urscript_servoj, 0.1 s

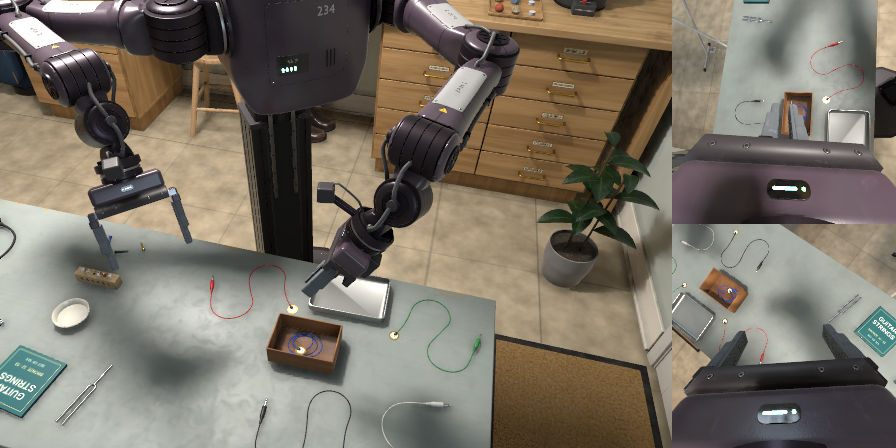R joints 89 121 -88 144 -59 -7 -72, 353 -372 199, 54 7 -84, 7 -100 -4, 110. L joints 88 3 -87 60 -67 25 -160, 525 -155 195, -18 -58 -80, -78 58 -24, 13. Torso joints 734. Camera 1008 -346 823, -65 31 -69, 41 91 2
servoj([1.5576, 2.1182, -1.5341, 2.5185, -1.0237, -0.1238, -1.2545]) # right
rq_move(0) # right
servoj([1.5346, 0.0552, -1.5156, 1.0405, -1.1630, 0.4380, -2.7846]) # left
rq_move(226) # left
set_torso([0.734])

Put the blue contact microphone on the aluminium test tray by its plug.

servoj([1.5549, 2.1186, -1.5390, 2.5159, -1.0177, -0.1265, -1.2598]) # right
servoj([1.5310, 0.0545, -1.5177, 1.0411, -1.1594, 0.4358, -2.7847]) # left
